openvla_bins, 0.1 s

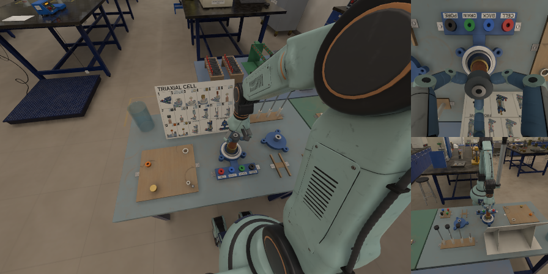R 140 3 661, 0 60 80, -94 -28 21, 44, tips 0 -31 133, 26 14 133, -26 14 133. Base. Camera 683, 0 -57 -82

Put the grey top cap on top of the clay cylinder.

128 128 128 128 128 128 97 128 127 130 130 129 130 126 129 130 128 128 128
